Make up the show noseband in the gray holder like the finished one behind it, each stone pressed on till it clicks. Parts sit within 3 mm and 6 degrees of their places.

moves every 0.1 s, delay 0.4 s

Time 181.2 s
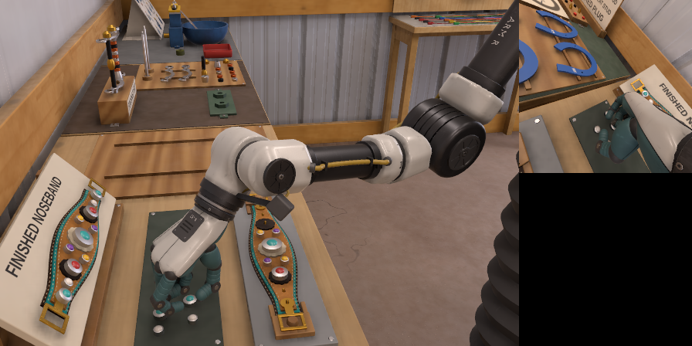C527 R477616377498600499423497437010t517529606i517565608m506543574r490540566l478539560e571570418

R502498500
hold
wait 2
R501507500
R501514500
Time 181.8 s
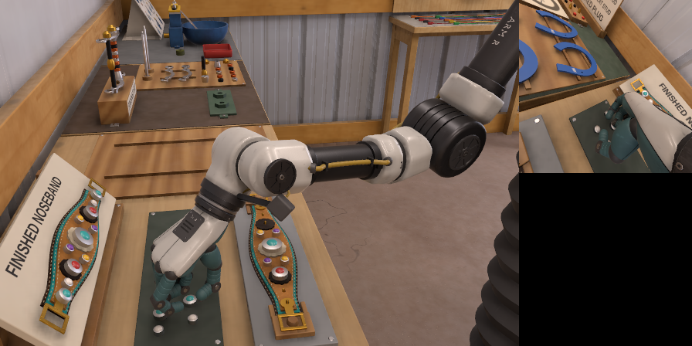C527 R477616377497600498423497437010t517529606i517565608m506543574r490540566l478539560e572570418

R502517500
R502514499
R502508499
hold
hold
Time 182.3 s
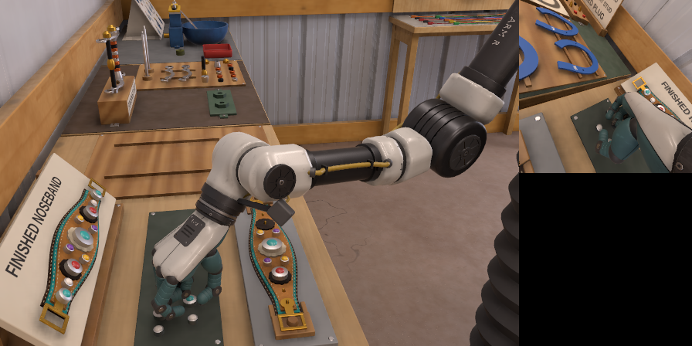C527 R477619377497600499423497437010t517529606i517565608m506543574r490540566l478539560e572570418

Rt501505500i501495500
hold
Rt500504500i500495500
Rt500502500i501495500
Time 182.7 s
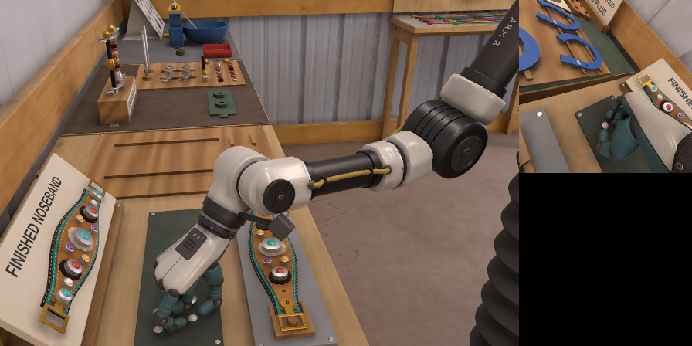C527 R477623377497600498423497437010t517529606i517565608m506543574r490540566l478539560e572570418

Ri501495500
Rt500502500i501495500
R501499500t500500498i500498498l500500499
Rt500502497i500497497m500500497r500500498l500500498
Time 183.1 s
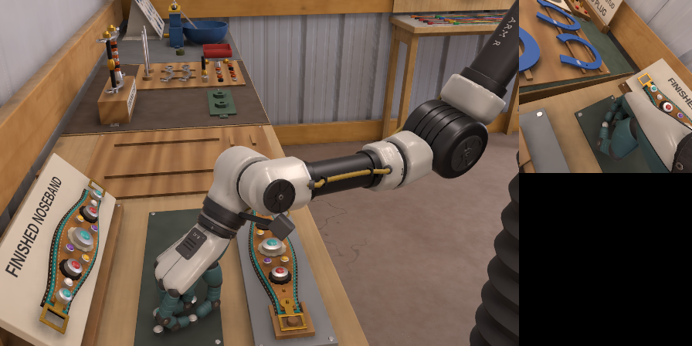C527 R477623377497600498423497437003t518533607i518560608m506543574r490540566l478539560e572570418

Rr500500497l501500497
Rt501505499i501495499m500500497
Ri501494498m500500497r500500497l501500497
Rt500505498m500500497r500500497
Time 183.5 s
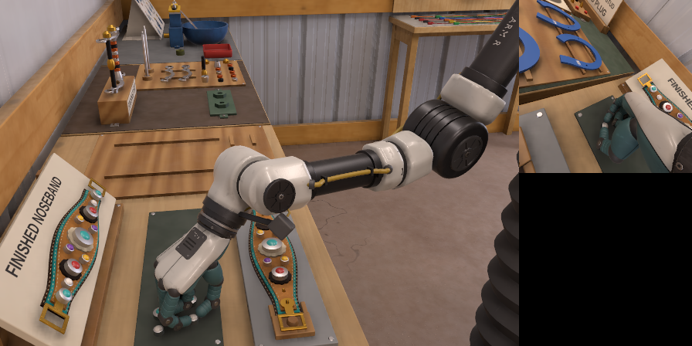C527 R477623377497600498423497437003t517533606i519557608m506543574r490540566l478539559e572570418

Rt500506498i501494497m500500497l500500498
Rt500506497m500500497r500501498l500501498
Ri501493496m500500497r500501498
Rt500507497i501492496m500500497r500501498l500501498
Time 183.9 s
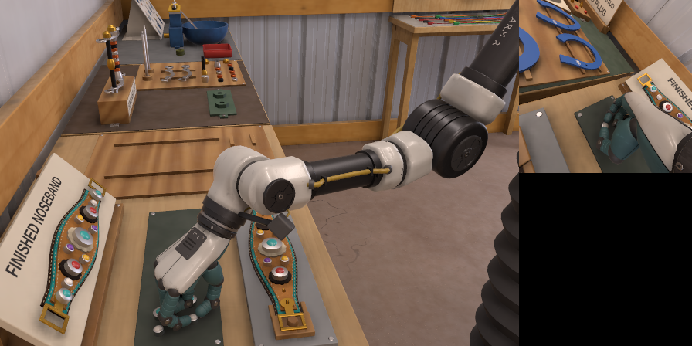C527 R477623377497600498423497437002t518533606i519557608m506544570r490540562l479539556e572570418

R501493500t501508496r500501498l500501498
R501482500i502491495m500501498r500501498
R505473501t501507497i502493496m500501498l500501498
R514472504500499500500t500504498i501495497r499501498
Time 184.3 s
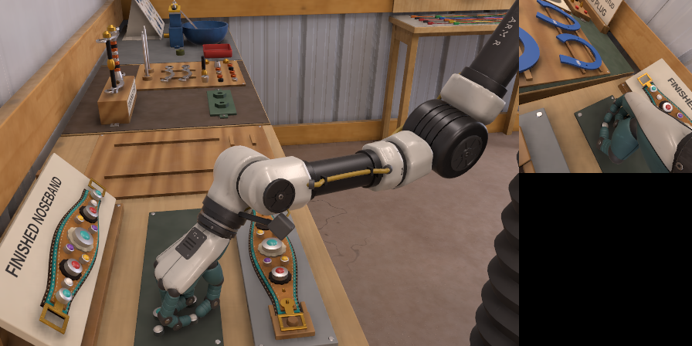C527 R477623377497600498423497437002t518533606i518558608m506544566r490541559l479540553e572570418

R529480508500498500500r499501499
R543489513500498500500m500500501l500500501
R554496517500498499500t501505498
R556498518500497500500t500506497i501494496m500501500
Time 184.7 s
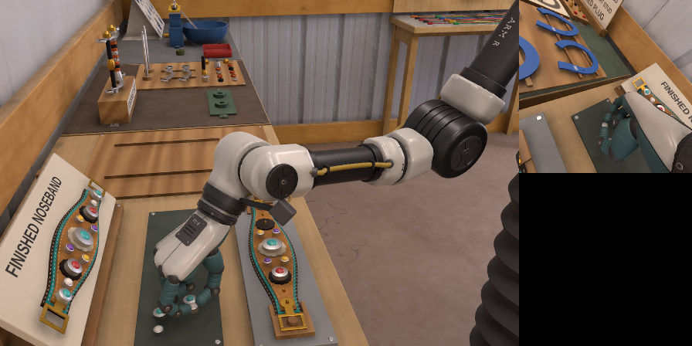C527 R478616377497600498423497437002t518533607i519557609m506545564r490542557l478541551e572570419

R551499516i502493496m500500499l500500499
R541499512500498499500t501507496r500501499
R527499507t501508496i502491495
R512499503
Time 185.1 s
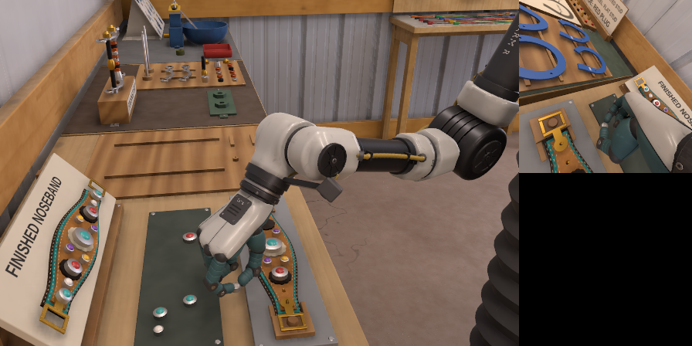C527 R495612383497600498424497435002t518533607i518557608m506545564r490542557l478542552e585576427

Rt500506497i500494496
Rt500503498i500496497
Rm500500501r500499501l501500501
hold
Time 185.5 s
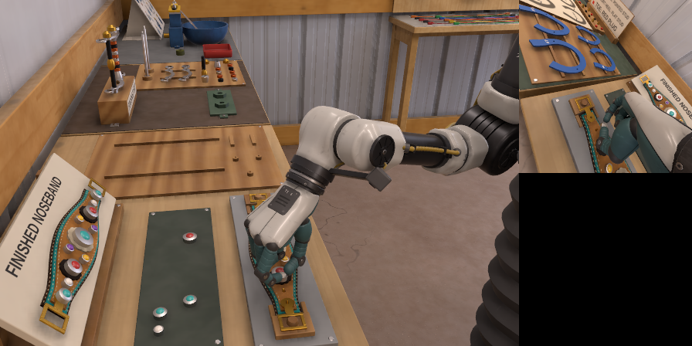C527 R509612388497600498426497433002t518533607i519557608m506545563r490543556l478542551e598579436

Rm500500502
hold
hold
hold
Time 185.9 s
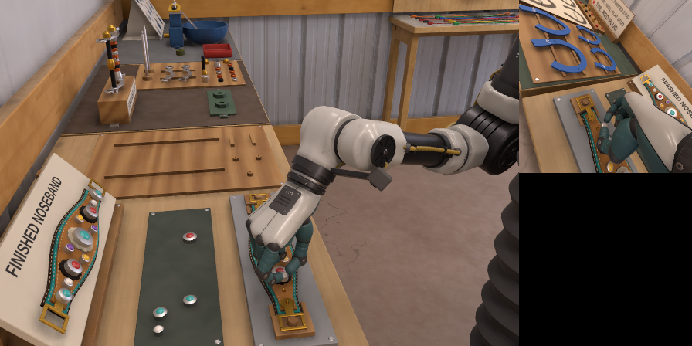C527 R509613388498600498426497433002t518533607i519558608m506545563r490543557l478542551e599579437

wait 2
R501505499
R501512499
R501514499
R500511499
R500505499
hold
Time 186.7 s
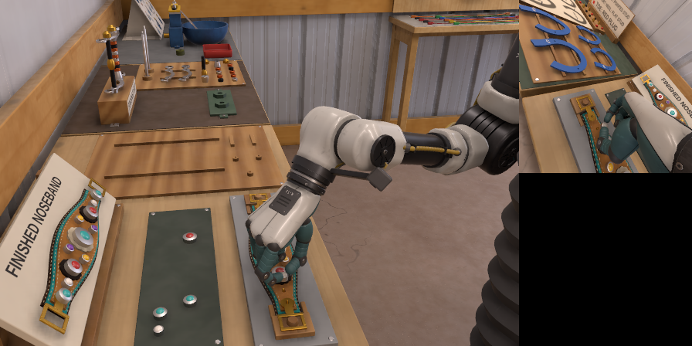C527 R509613388498600498426497433002t518533606i519558608m506545565r490542557l478542552e599579437

Rt500504499r500500501l500499501
Rt500503499
hold
R500502499t501508497i502491496
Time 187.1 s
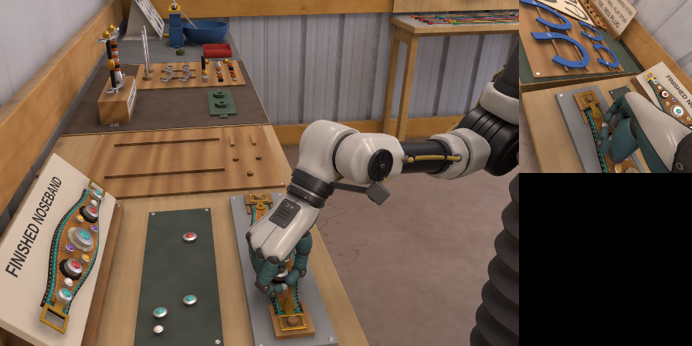C527 R509618387498600498426497433002t518534606i519558608m506545565r490542557l478542552e600579436

R500506499t502513493i503486492
R501509499t502519489i503481488r500500499
R501513499500500500500t502521488i504479486m500500499l501501499
R501515500t502522487i505478485m500500498r500501498
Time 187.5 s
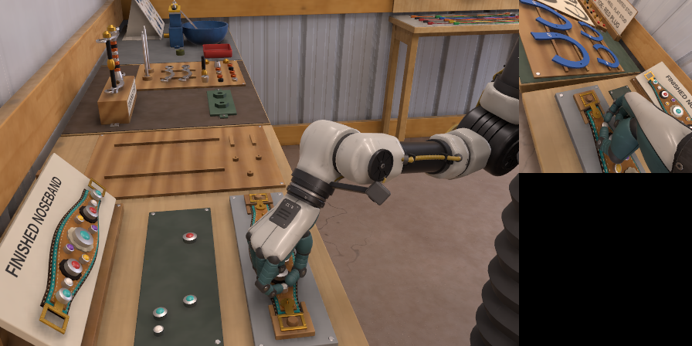C527 R509618387498600498426497433002t518534606i519558608m506545565r490542558l478541552e600579436

hold
R500510499
R500503499
R500499499
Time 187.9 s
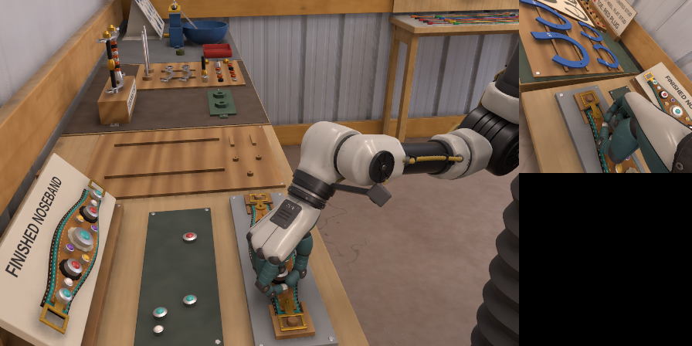C527 R510618387496600498426496433002t518534605i519558608m506545565r490542557l478541552e600579436

hold
hold
hold
Rt501512494i502488493
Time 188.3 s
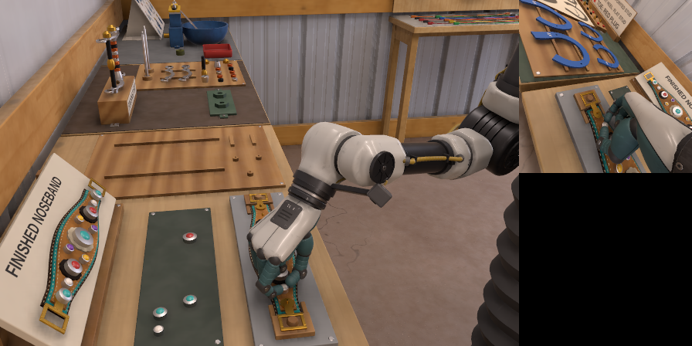C527 R510618387497600498426496433002t518534606i518558608m506545563r490543556l479542551e600579436

Rt500499500i500499500
Rt500498500i500502500
Rt500495500i500504500
Rt500494501i499508499m500499503r500499502l500499502
Rt499496500m500500506r500500504l500499504
Rt499500500i500503499m500500506r500499504l500499503
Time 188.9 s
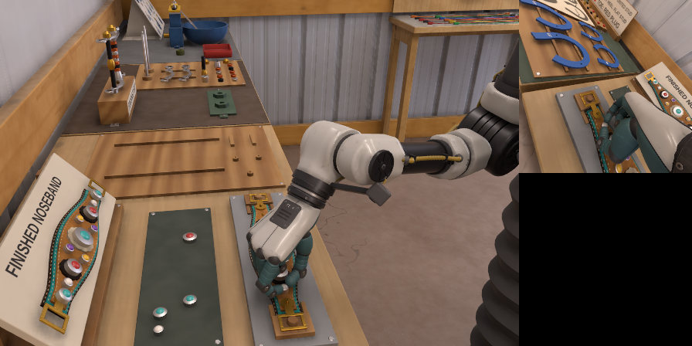C527 R510618387498600498426497433002t518533607i518557609m506545563r490543556l479542551e600579436

Rm500500506l501497503
R501494499t500502500m500499505r500497504l501498503
R500486500m500499504r500498504
R492482500500498500500l500500502
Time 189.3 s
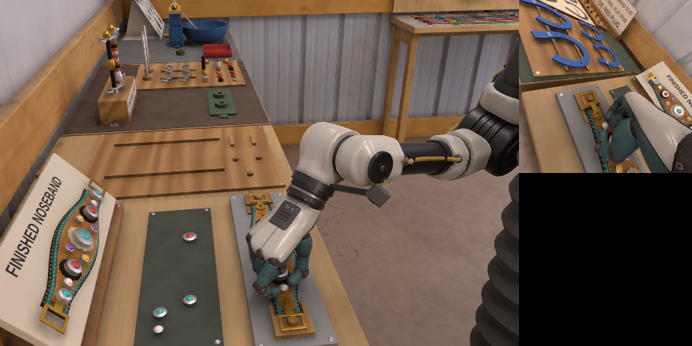C527 R509619387498600498426497433011t518528607i518564608m506544566r490542558l478541553e600579436

R477486499500496500500r500500502
R462492497500493500500t500496500i499504500m500500501r500500502l500500501
R451497497500492500500l500500501
R446500497500491500500i499503500l500501501
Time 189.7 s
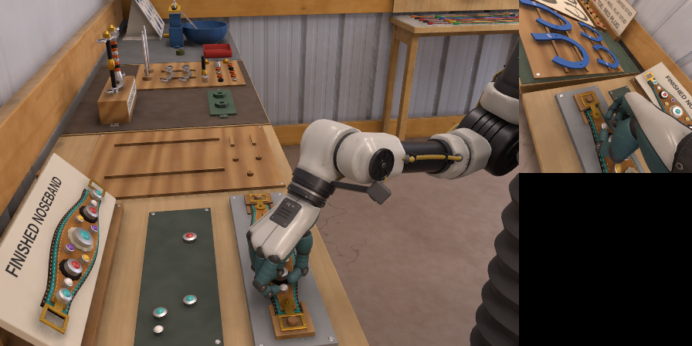C527 R510616387498600498426497433009t517529607i518564608m506543573r490540563l479538557e600579436

R446502498500491500500
R454503498500492501500
R464503498500494501500
R479503498
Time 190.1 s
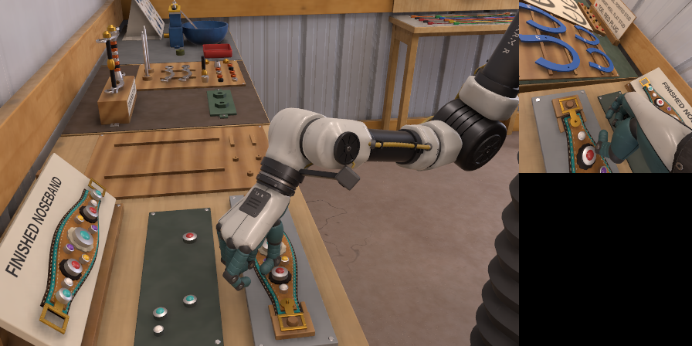C527 R494613387498600498433497426014t517526607i517568608m506543574r490540566l478538559e580574435

R491500499
hold
hold
hold
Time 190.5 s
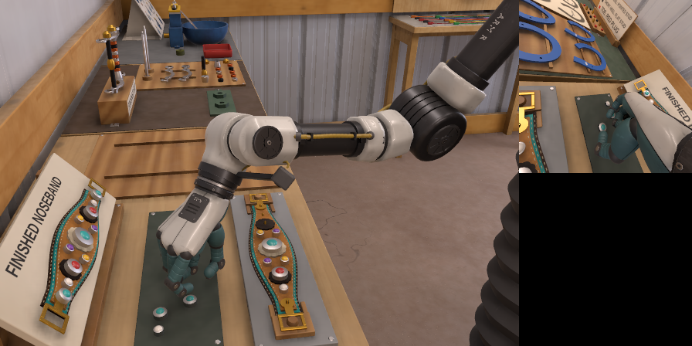C527 R477615386499600498440497420015t517526607i517568608m506543574r490540566l478539559e568568430

R501507500500499500500
R502515499
R502517499
R502514499
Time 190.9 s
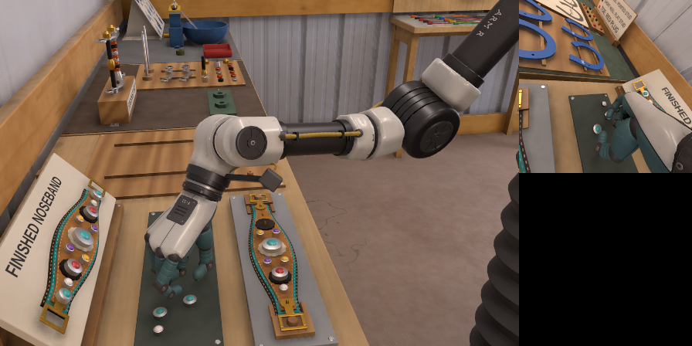C527 R475615386498600498441497420015t517526607i517568608m506543574r490540566l478539559e565566428

R501508500
hold
hold
Rt500505500i501494500
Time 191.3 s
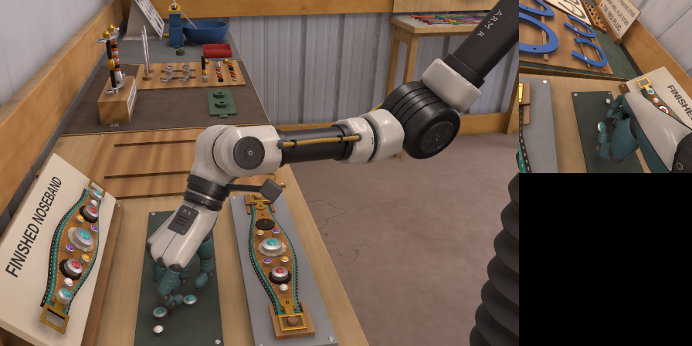C527 R475620386499600497441497419015t517526607i517568608m506543574r490540566l478539559e565566427

Ri501490500
Ri500495500
Ri500495500
Rt500499499i500499499
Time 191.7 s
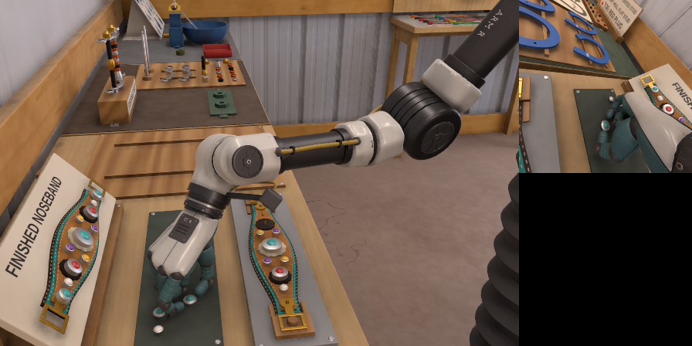C527 R475623386498600497441497419015t517526607i517568608m506543574r490540566l478539559e565566427

Rt500501498i501496498m500500498r500500498l501500499
Rm500500497r500500497l501500498
Rt501503499i501496499m500500497l501500497
Rt501504499i501495499m500500497r500500497
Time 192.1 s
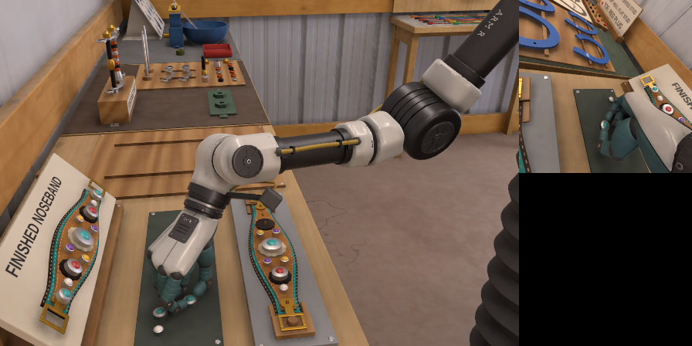C527 R475623386498600497441497419007t517530607i518561608m507543574r490540566l478539559e565566427

Rm500500497r500500497l500500498
Rt500504498i501494497m500500497l500501498
Rt500505497i501493496m500500497r500501497l500501498
hold
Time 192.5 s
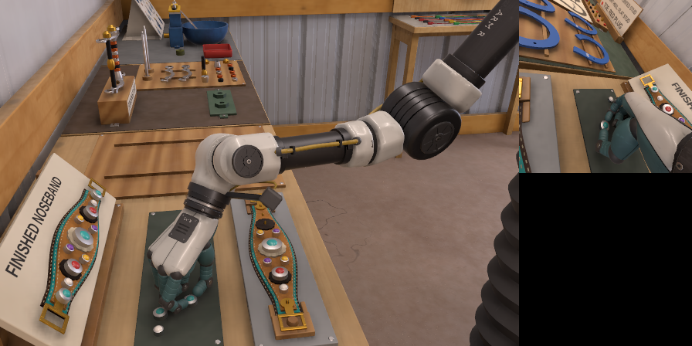C527 R475623386498600497441497419007t518530606i518560608m507543571r490540563l479539557e565566427

Rt500506497i501491496m500500497r500501498l500501498
R501494499
R501484499m500501497r500501498l500501498
R503475499
R507472499
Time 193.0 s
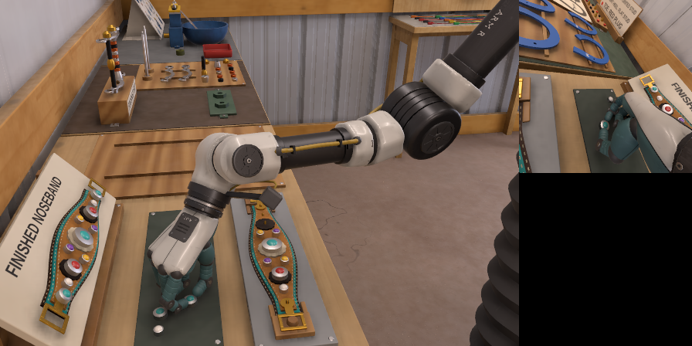C527 R475623386498600497441497419006t518531607i518561608m507543567r490541559l479541554e565566427

R517477497t500506496m500501499r499501498l500500499
R531485495
R543493493
R550497492
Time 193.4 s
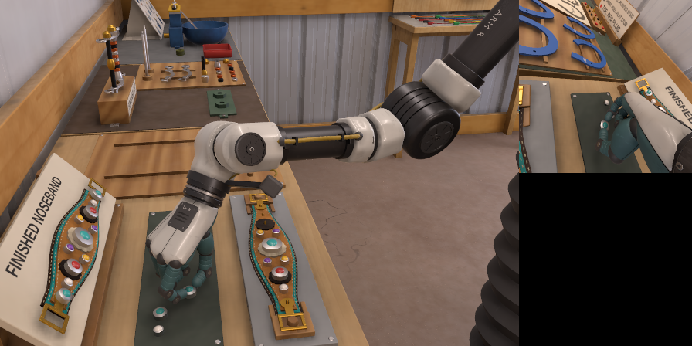C527 R475617386498600498441497419006t518531607i518560608m507544564r490542558l478542552e565567428

R551498491
R552499491500500500500
R545499492
R535499494
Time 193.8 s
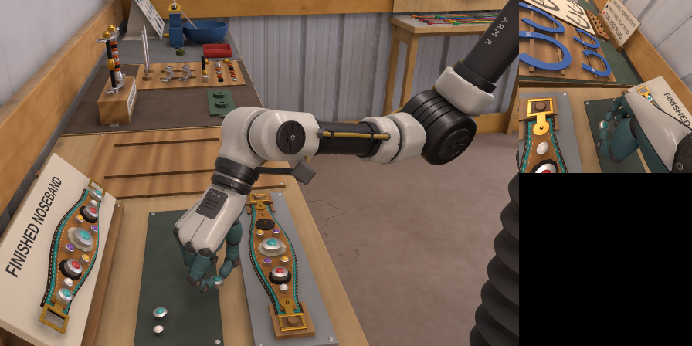C527 R488612384498600498441497419007t518531607i518560609m507545563r490542556l478542551e574571432

R522499496
R510499498
hold
hold
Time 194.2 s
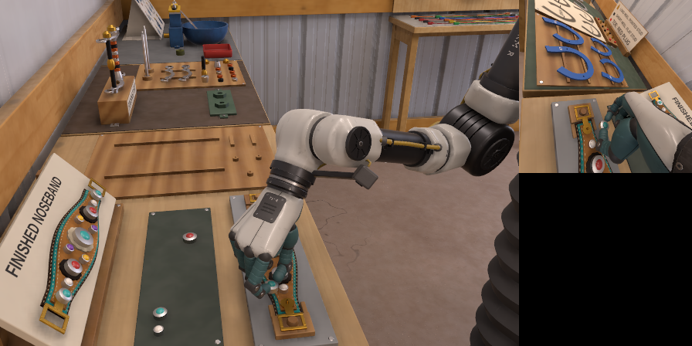C527 R506612381497600497441496419007t518531607i518560609m507545563r490542556l478542551e591577433

hold
hold
hold
hold
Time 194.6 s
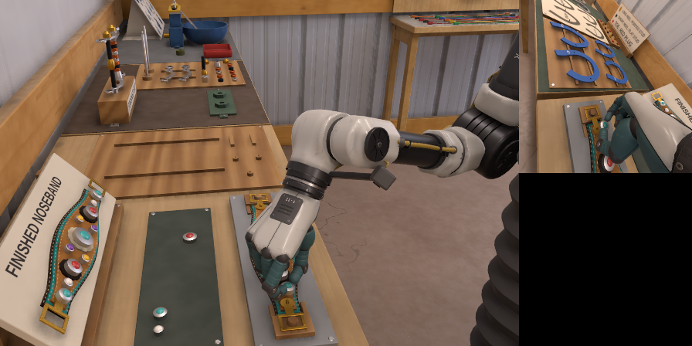C527 R510612381498600497441497419007t518531607i518560609m507545563r490542556l478542551e596578433

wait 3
R501505499
R501512499
R502514499
R501511499
hold
hold
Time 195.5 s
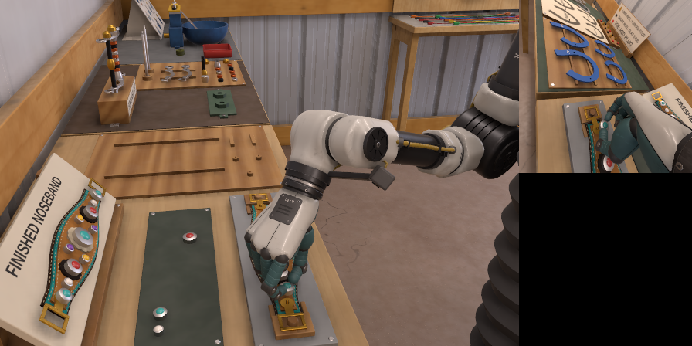C527 R510613380498600497441497419007t518531607i518560609m507545563r490542556l478542551e596579433

R501500500
hold
hold
R501504499t500512493i503486491m500500501r500501501l501500501
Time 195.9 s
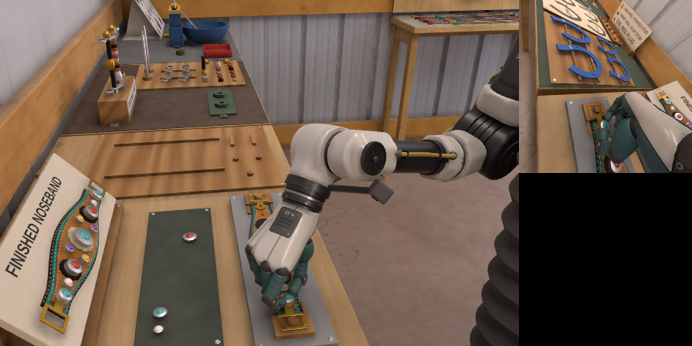C527 R510617380498600497441497419007t518531607i518561609m507545563r490542556l478542551e597579432

R501508499t501519489i504479486
R501511499t502521487i505478485r500501500
R501514500m500500499l500500499
R501514499
R501512499t502521488
R501506499
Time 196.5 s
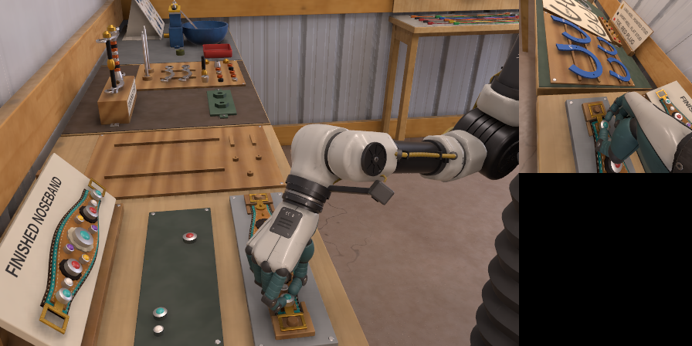C527 R510617380497600497441496419007t518531607i518561608m507545564r490543557l478542552e597579432

R501500499
R501499500
hold
hold
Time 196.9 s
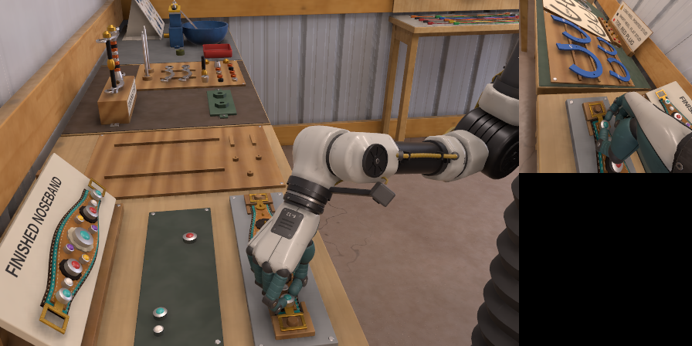C527 R510618380496600497441495419007t518531606i518561608m507545563r490543556l478542551e597579432

Rt502516491i504482490
R500500499t500506497i501493497
Rt500499500i500501500
Rt500496500i500503500
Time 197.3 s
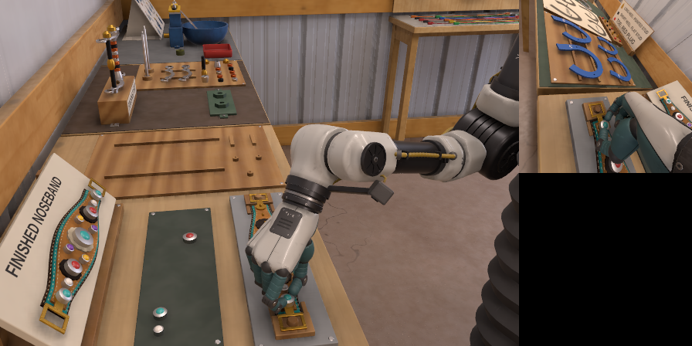C527 R510617380498600497441497419006t518531607i518561608m507545563r490543556l478542551e597579433

Rt500494501i500505500
Rt499494500i499507500m500499505r500498503l500499504
Rt500499499i500504499m500499506r500499503l500499503
R501498499t500501499i500502499m500500506r500498507l501498506
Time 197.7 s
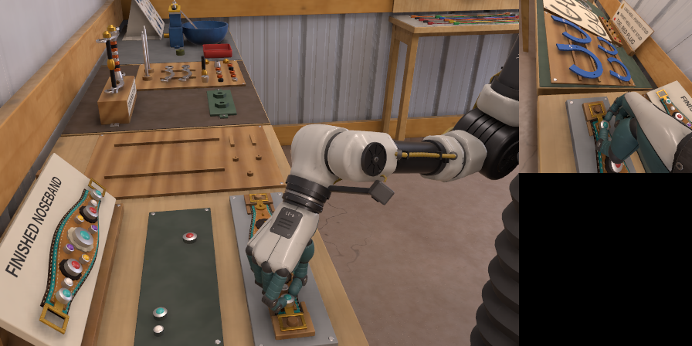C527 R511617380498600497441497419007t518531607i518561608m507545563r490543556l478542551e597579432

R501497499m500500506r500500504l500500503
R501490499m500500505r500500504l500500503
R499483501500501500500m500499504r500500502l500500502
R489483512500504500500r500500502
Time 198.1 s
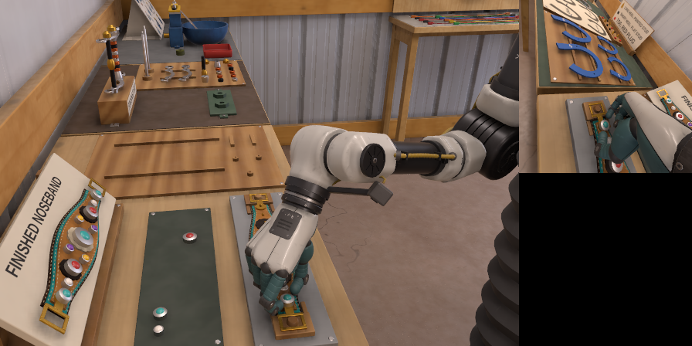C527 R510618381498600497441497419015t517526607i518567608m507544568r490542559l478540554e597579432

R478489525500508500500t499497500i499503500
R468495537500511500500r500499501l501500501
R464497543500513500500r500499501
R462499545500514500500
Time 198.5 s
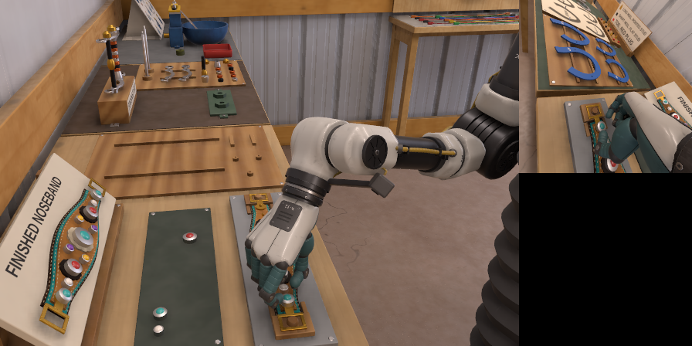C527 R510614381498600497440497420014t517527606i518567607m507544573r490541564l478540558e596579433

R461498545500515500500r500500501l500499501
R461499544500515500500
R461499544501515501500
R463502543501514501500
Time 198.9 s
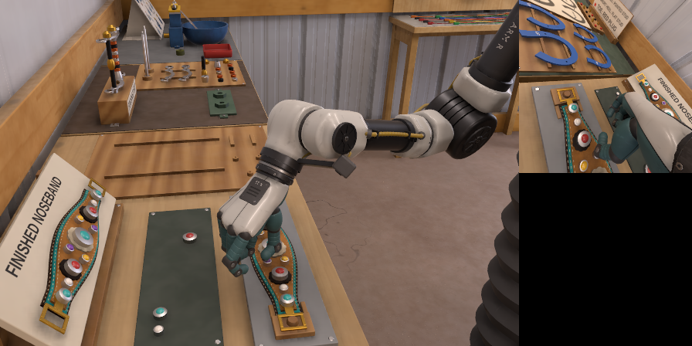C527 R497612396498600497429497430018t517524606i517570607m507543574r490540565l479540559e588575445

R465504541501513501500
R471506534500510500500
R478506525500508500500
R489504514
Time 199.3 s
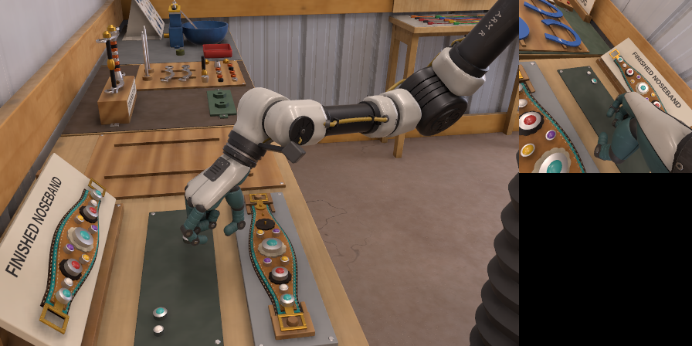C527 R481612414498600498416497446018t517524606i517570607m507543574r490540566l478539560e579568455

hold
hold
hold
hold
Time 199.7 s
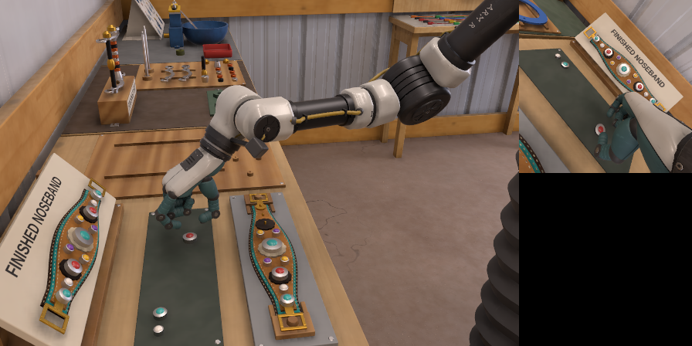C527 R470615426498600498410497457018t517524606i517570607m507543574r490540566l478539560e571563456

R501507499
R500514500
R501517500
R501514499
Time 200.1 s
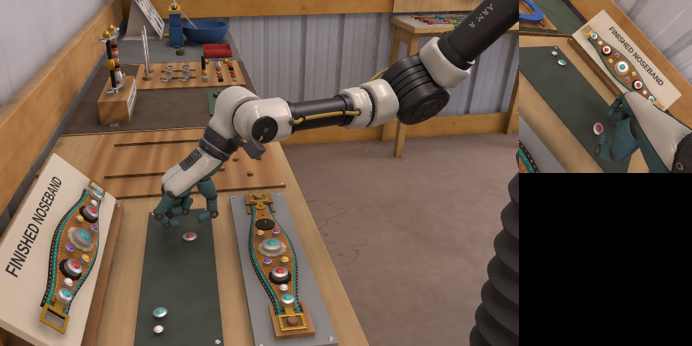C527 R470616427497600499410497458018t517524606i517570607m507543574r490540566l478539560e571563456

R501508499
R501502499
hold
Rt501505500i501494500
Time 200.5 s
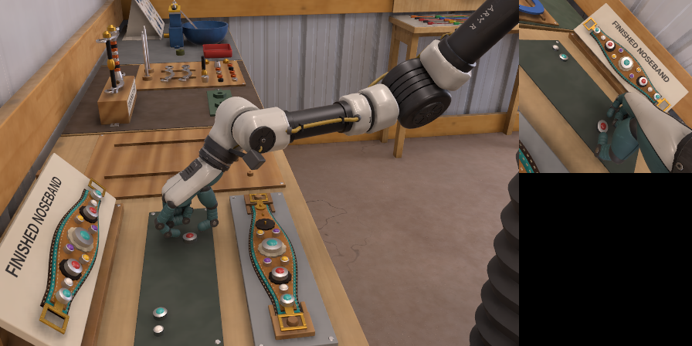C527 R470621427498600499410497457018t517524606i517570607m507543574r490540566l478539560e571564454

Ri501490500
Ri501495500
Ri500495500
Rt500498499i500499499
Rt500501498i501496498m500500499r500500498l501501498
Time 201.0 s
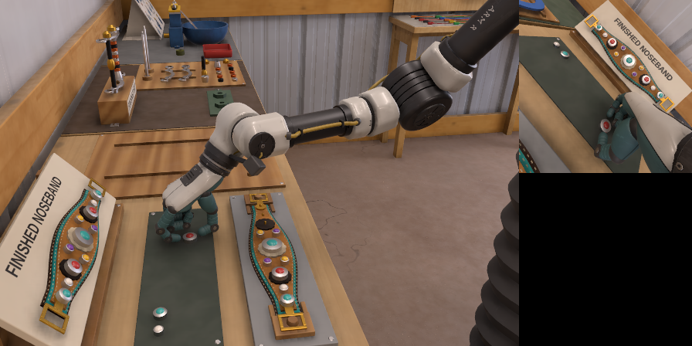C527 R470623427497600499410497457017t517524606i517569607m507543574r490540566l478539560e571565453

Rm500500497r500500497
Rt500504499i501496499l501500497
Ri501495498m500500497r500500497l500500497
Rt500502499i500496499m500500497r500500497
